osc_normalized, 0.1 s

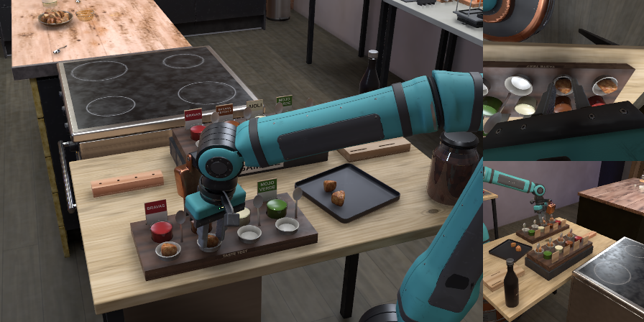R 291 310 866, 20 3 -98, -16 99 0, 31. Camera -599 651 1587, 79 -36 -50, -42 -91 0

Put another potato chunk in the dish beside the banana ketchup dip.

[0.000, 0.000, 0.000, 0.000, 0.000, 0.000, 0.28]
